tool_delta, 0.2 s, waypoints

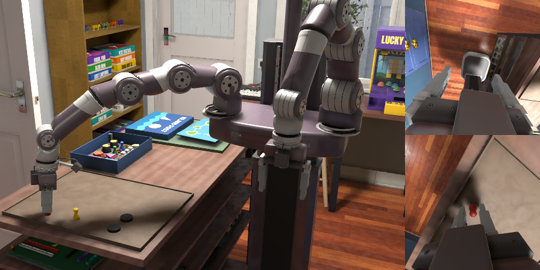R -469 698 1265, -9 99 -3, -37 0 93, 30. L 210 524 1052, 0 100 0, -92 0 39, 94. Base. Camera 738, 1 34 94, 100 -2 0

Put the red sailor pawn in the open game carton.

R500500500500500500470 L500500500500500500500 B500500500
